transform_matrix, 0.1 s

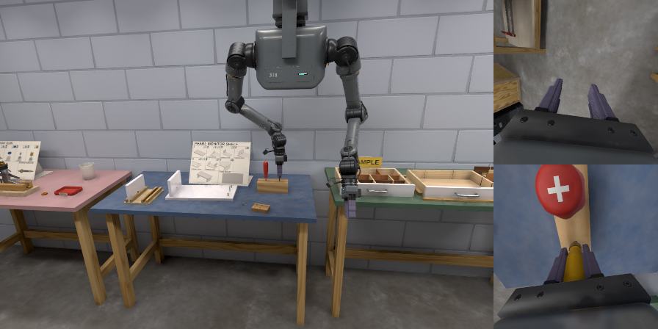R -188 -71 123, -2 1 -100, -99 -11 2, 27. L 317 284 132, 50 4 -86, -86 -9 -50, 50. Base. Camera 1477 96 748, -92 -21 -32, -21 98 -4
right matrix: 0.114 -0.993 -0.021 -0.188 -0.993 -0.114 0.010 -0.071 -0.012 0.020 -1.000 0.123; gripper: 0.027
left matrix: 0.099 -0.859 0.502 0.317 -0.995 -0.092 0.040 0.284 0.012 -0.503 -0.864 0.132; gripper: 0.050
base: 0.000 0.000 0.000

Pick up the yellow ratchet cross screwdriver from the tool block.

right matrix: 0.114 -0.993 -0.023 -0.187 -0.993 -0.115 0.011 -0.071 -0.013 0.022 -1.000 0.145; gripper: 0.000
left matrix: 0.097 -0.859 0.503 0.317 -0.995 -0.090 0.038 0.284 0.012 -0.504 -0.864 0.132
